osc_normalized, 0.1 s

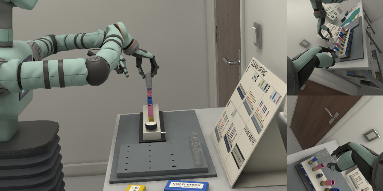R 537 113 184, 7 2 -100, 95 31 7, 18, tips 14 24 105, 20 55 105, 6 54 105. L 428 288 145, 17 -20 -97, -62 74 -26, 0, tips 28 -65 80, 24 -92 102, 5 -34 53. Base. Camera 549 -1659 576, -2 97 -26, 100 0 -7

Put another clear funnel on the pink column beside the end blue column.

[-0.003, 0.000, -0.011, 0.000, 0.000, 0.000, 0.92, 0.000, 0.000, 0.000, 0.000, 0.000, 0.000, 0.000, 0.000, 0.000, 0.000, 0.000, 0.000, 0.000, 0.000, 0.000, 1.00, 0.000, 0.000, 0.000, 0.000, 0.000, 0.000, 0.000, 0.000, 0.000, 0.000, 0.000, 0.000]
